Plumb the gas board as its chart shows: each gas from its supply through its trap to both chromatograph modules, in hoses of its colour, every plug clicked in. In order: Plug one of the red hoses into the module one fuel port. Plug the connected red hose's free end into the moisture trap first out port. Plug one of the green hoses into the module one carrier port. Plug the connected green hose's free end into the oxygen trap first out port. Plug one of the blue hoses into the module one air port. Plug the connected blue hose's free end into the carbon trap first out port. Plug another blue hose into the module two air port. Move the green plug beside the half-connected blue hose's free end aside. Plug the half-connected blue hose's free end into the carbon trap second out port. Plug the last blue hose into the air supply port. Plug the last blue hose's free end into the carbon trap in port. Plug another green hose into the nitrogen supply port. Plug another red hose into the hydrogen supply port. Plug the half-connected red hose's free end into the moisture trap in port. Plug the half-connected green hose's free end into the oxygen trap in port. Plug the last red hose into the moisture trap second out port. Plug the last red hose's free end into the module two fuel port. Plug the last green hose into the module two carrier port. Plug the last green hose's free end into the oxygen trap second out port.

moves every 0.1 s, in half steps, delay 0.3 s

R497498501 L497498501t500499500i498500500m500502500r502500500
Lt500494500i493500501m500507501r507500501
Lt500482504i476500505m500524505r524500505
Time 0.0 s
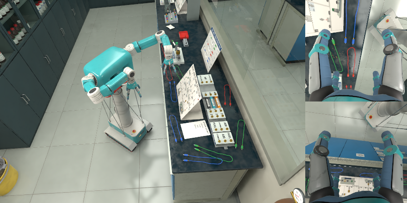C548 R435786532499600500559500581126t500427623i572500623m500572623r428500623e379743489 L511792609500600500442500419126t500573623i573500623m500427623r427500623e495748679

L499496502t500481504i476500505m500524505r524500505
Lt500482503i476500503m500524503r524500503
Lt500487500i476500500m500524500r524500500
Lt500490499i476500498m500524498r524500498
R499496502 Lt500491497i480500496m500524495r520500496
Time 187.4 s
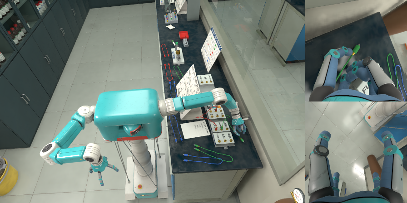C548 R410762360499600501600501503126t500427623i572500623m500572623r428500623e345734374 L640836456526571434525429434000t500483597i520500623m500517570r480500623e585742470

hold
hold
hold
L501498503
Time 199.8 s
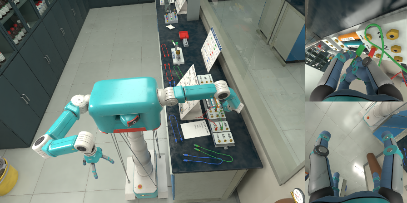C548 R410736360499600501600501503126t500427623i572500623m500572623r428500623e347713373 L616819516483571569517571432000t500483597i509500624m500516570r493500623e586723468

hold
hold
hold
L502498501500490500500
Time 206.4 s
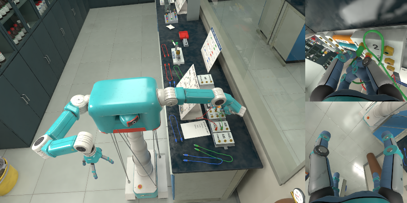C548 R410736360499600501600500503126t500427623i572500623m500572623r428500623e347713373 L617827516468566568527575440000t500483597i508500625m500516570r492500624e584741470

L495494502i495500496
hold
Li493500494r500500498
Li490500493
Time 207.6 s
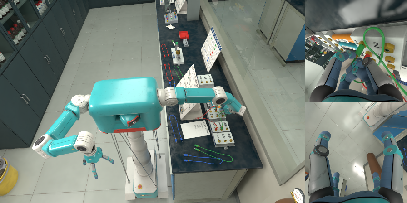C548 R410736360499600501600501503126t500427623i572500623m500572623r428500623e347713373 L616826516468566567527575439000t500483597i513500623m500516570r487500622e584738470

L500498500i501500501r499500501
hold
hold
hold
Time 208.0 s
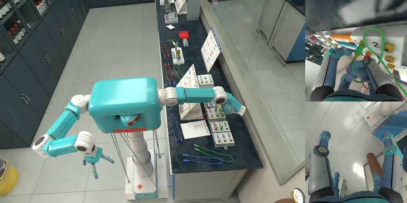C548 R410736360499600501600501503126t500427623i572500623m500572623r428500623e347713373 L616826516468567567527575439000t500483596i520500623m500516570r480500623e584738470

L507482488
L514462471
L518448458498500499500
L515440454496500500500
L494438463491500501500
L469438476487500499500
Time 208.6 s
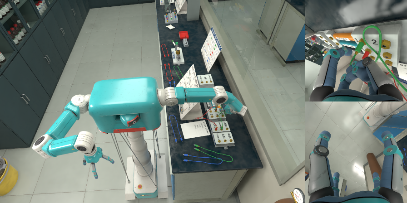C548 R410736360499600501600501503126t500427623i572500623m500572623r428500623e347713373 L619819510468567567527574439000t500483597i520500623m500517570r480500623e585732467

L447436486487502499500
L437438491486502498500
L430442492484500496500
L424450490482500497500
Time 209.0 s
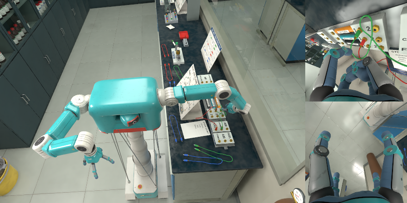C548 R410736360499600501600501503126t500427623i572500623m500572623r428500623e347713373 L615808504469572563526570433000t500483597i520500623m500517570r480500623e585711464

L417470480477502497500
L412492472474504494500
L414518462473504493500
L417540454470504494500
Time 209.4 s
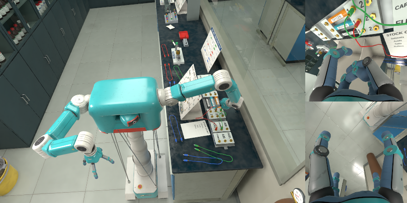C548 R410736360499600501600501503126t500427623i572500623m500572623r428500623e347713373 L599797501472580553527560424000t500483597i520500623m500516570r480500623e578690459

L427554452470504494500
L433562452473502493500
L440568453473502493500
L443570454474504494500
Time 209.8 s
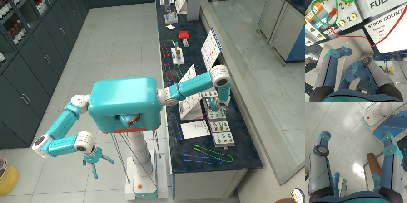C548 R410736360499600501600501503126t500427623i572500623m500572623r428500623e347713373 L581803491479591536526541413000t500483597i520500623m500517570r480500623e576686458

L448564459474502494500
L448558463474502494500
L447556460472504490500
L438556461468504489500
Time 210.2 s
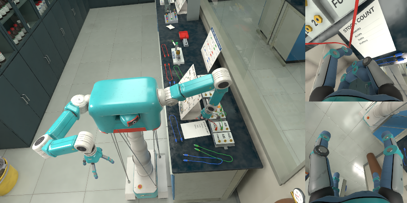C548 R410736360499600501600501503126t500427623i572500623m500572623r428500623e347713373 L568819481484597518526521406000t500483596i520500623m500516570r480500623e581697459

L429548462462504488500e512580559
L425538466458504487500
L419520475454502485500
L416502478452504484500
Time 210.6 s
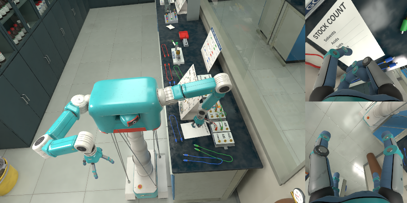C548 R410736360499600501600501503126t500427623i572500623m500572623r428500623e347713373 L555831471491599495524497403000t500483597i520500623m500517570r480500623e585713469

L419482487454504485500
L422466495456502486500
L424464501454500485500
L426472499457500484500
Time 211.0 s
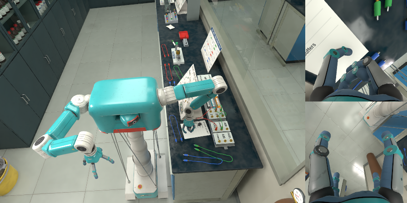C548 R410736360499600501600501503126t500427623i572500623m500572623r428500623e347713373 L538835465500592462519462409000t500483597i520500623m500517570r480500623e581730487

L440496494468502489500
L453520489481502494500
L471534486490500498500
L488538486
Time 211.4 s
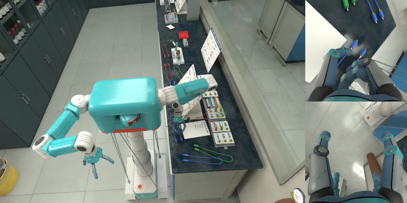C548 R410736360499600501600501503126t500427623i572500623m500572623r428500623e347713373 L522828464510575435513434426000t500483597i520500623m500516570r480500623e570743505

L497524492
hold
hold
hold
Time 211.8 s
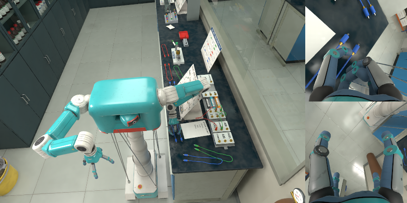C548 R410736360499600501600501503126t500427623i572500623m500572623r428500623e347713373 L517835461511571430511429430000t500483597i520500623m500517570r480500623e565751507

L500502496
L498506488
L499512487
L500516489
L500520494
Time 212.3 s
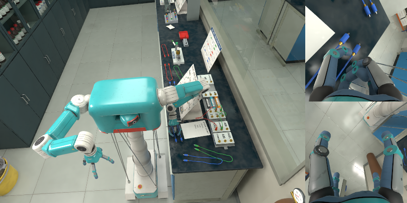C548 R410736360499600501600501503126t500427623i572500623m500572623r428500623e347713373 L517836460511571430511429430000t500483596i520500623m500516570r480500623e565752506

L499520497501498498500
L498518499
L500514500500500500500
L500508500
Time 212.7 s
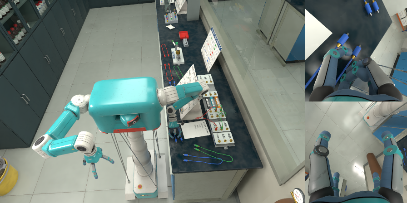C548 R410736360499600501600501503126t500427623i572500623m500572623r428500623e347713373 L516841458511571430511429430000t500483597i520500623m500517570r480500623e563756506

hold
L500500500i500500501
hold
Li500500502
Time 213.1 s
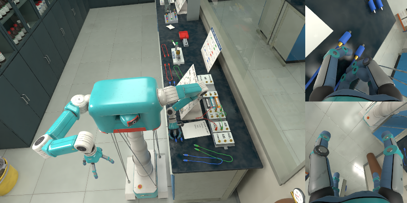C548 R410736360499600501600501503126t500427623i572500623m500572623r428500623e347713373 L516843458512571430511429430000t500483596i520500623m500517570r480500623e563757506

hold
L500498500i501500502
Li502500502
Li503500501
Li503500500
Li504500499
Li504500498
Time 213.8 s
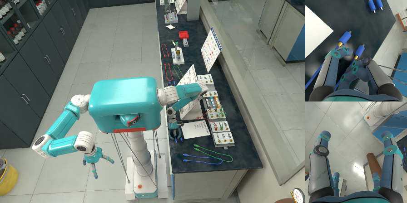C548 R410736360499600501600501503126t500427623i572500623m500572623r428500623e347713373 L516843458512571430511429430000t500483597i519500624m500517570r480500623e563757506

L500500500i504500499
hold
Li500500501
Li497500502r500500501
Li493500502
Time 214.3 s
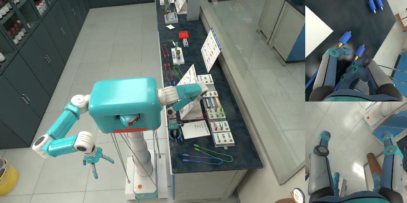C548 R410736360499600501600501503126t500427623i572500623m500572623r428500623e347713373 L516843458511571430511430430000t500483597i522500622m500516570r480500623e563757506

Li491500501
Li497500501r508500500
Li490500500r510500500
Li490500500r510500500
Li490500499r509500499
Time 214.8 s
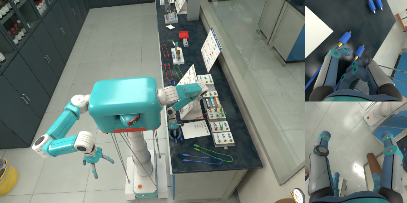C548 R410736360499600501600501503126t500427623i572500623m500572623r428500623e347713373 L517843458512571430511429430000t500483597i517500624m500517570r480500624e563757506

Li490500499
Li488500497
Li487500496r504500499
Li488500494r507500497
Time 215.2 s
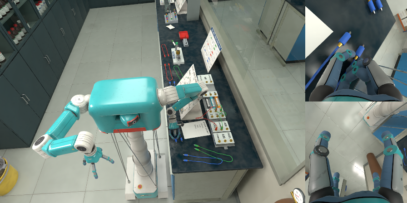C548 R410736360499600501600501503126t500427623i572500623m500572623r428500623e347713373 L517843458512571430511429430000t500483596i509500624m500517570r491500624e563757506

Li492500494r510500495
Li500500498r514500493
Li505500499r516500491
Li506500499r517500489
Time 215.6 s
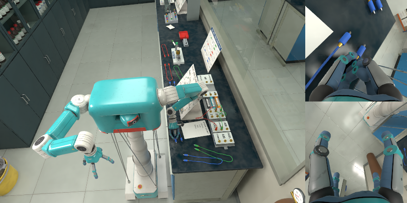C548 R410736360499600501600501503126t500427623i572500623m500572623r428500623e347713373 L517843458512571430511429430000t500483597i505500625m500517570r490500625e563757506

Lr517500489
Li498500497r514500490
Li491500497r509500494
L502494501i486500497r502500500
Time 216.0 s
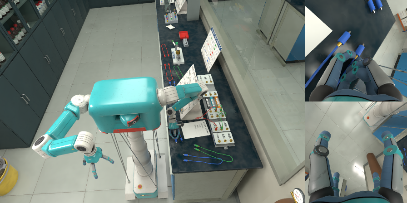C548 R410736360499600501600501503126t500427623i572500623m500572623r428500623e347713373 L516843458511571430511429430000t500483597i512500624m500517570r496500622e563757506

L502486501i486500497r495500504
L500474500r489500506
L500466500r486500507
L500474500r494500502
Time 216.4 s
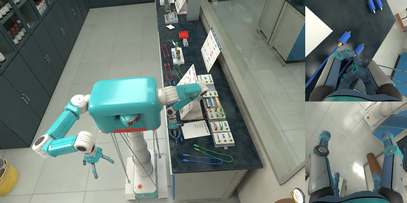C548 R410736360499600501600501503126t500427623i572500623m500572623r428500623e347713373 L516842458511571430511430430000t500483597i512500625m500516570r499500620e563756506

Lr502500498
L500496500r505500497
Li499500499r504500498
Li503500500r496500499
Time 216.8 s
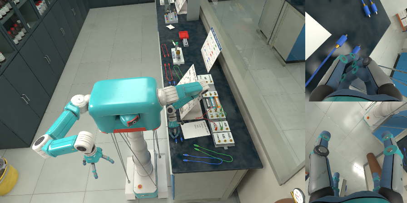C548 R410736360499600501600501503126t500427623i572500623m500572623r428500623e347713373 L516837458511571431511430430000t500483597i501500621m500517570r488500626e565753506

Li510500501r490500500
Li510500501r490500500
Li511500501r493500500
Li513500502r497500499
hold
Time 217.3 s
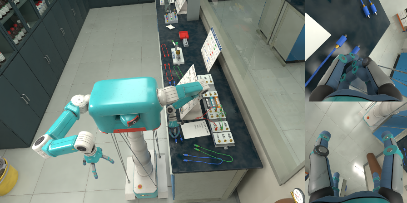C548 R410736360499600501600501503126t500427623i572500623m500572623r428500623e347713373 L516837458511571430511430430000t500483596i506500621m500516570r485500624e565753506

hold
Lr499500500
Li501500500
hold
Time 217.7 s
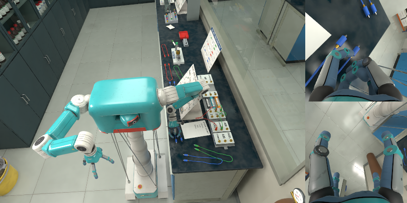C548 R410736360499600501600501503126t500427623i572500623m500572623r428500623e347713373 L516837458511571430511430430000t500483597i519500623m500516570r481500623e565753506

hold
L499496513
L497494523498500499500
L497496518
hold
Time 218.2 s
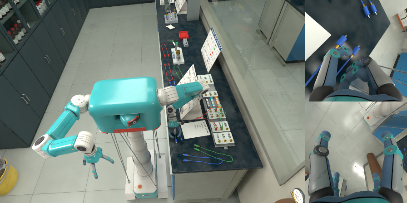C548 R410736360499600501600501503126t500427623i572500623m500572623r428500623e347713373 L516837458511571430511429430000t500483597i520500623m500517570r480500623e565753507

L499498502
hold
L500498500
L503500493500504500500
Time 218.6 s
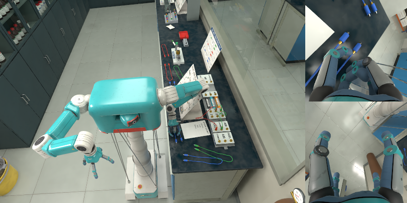C548 R410736360499600501600501503126t500427623i572500623m500572623r428500623e347713373 L516837461511570430511429431000t500483597i520500623m500516570r480500623e564752508

L504504484500508500500
L505510483502508501500
L505516487500506500500
L503518493500506500500
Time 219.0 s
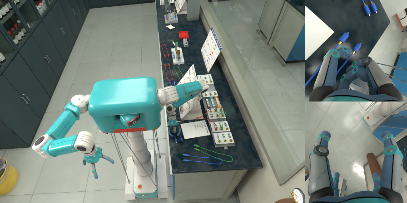C548 R410736360499600501600501503126t500427623i572500623m500572623r428500623e347713373 L516837460509570430509429430000t500483597i520500623m500517569r480500623e565752506

L500518496e504514486
L499518497500502500500e500516489
L500514500
L500506500
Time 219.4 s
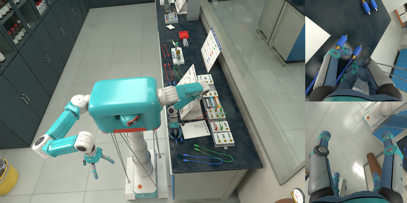C548 R410736360499600501600501503126t500427623i572500623m500572623r428500623e347713373 L517841457507571430506429430000t500483596i520500623m500516570r480500623e566755504

hold
hold
Li501500501
hold
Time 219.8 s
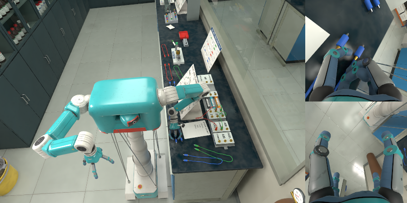C548 R410736360499600501600501503126t500427623i572500623m500572623r428500623e347713373 L517843457506571429506429430000t500483597i520500623m500517570r480500623e565756503

L499498502i501500502
L499496502
Li501500502
L502498501i501500501
Li501500500
Li502500498
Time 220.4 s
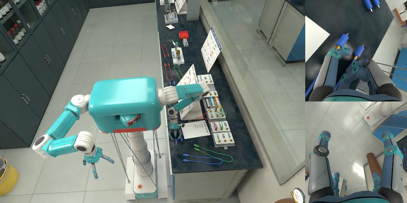C548 R410736360499600501600501503126t500427623i572500623m500572623r428500623e347713373 L517843457506571430506429430000t500483596i520500624m500516570r480500623e566756503

Li502500497
Li501500498
Li500500501
Li499500501
Li499500501
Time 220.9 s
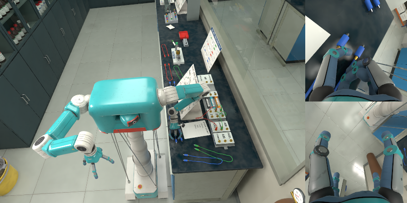C548 R410736360499600501600501503126t500427623i572500623m500572623r428500623e347713373 L517843457506571430506429430000t500483597i521500623m500517570r480500623e566756503

hold
hold
Li491500500r509500500
Li490500500r510500500
Li490500500r510500500
Li492500499r508500499
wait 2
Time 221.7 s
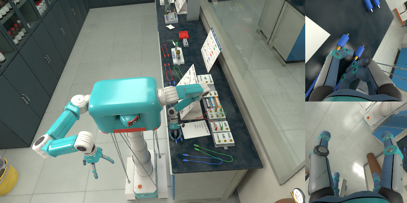C548 R410736360499600501600501503126t500427623i572500623m500572623r428500623e347713373 L517843457506571430506429430000t500483597i513500624m500517570r487500624e566756503

Li496500499r504500499
Li494500499r506500499
Li492500498r508500498
Li491500497r509500497
L500500500i490500496r510500496
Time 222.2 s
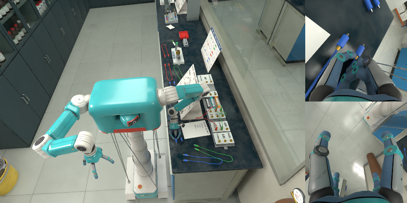C548 R410736360499600501600501503126t500427623i572500623m500572623r428500623e347713373 L517843457506571430506429430000t500483596i508500624m500516570r492500624e566756503

Li489500494r510500494
L500498500
L500492500
L500482500
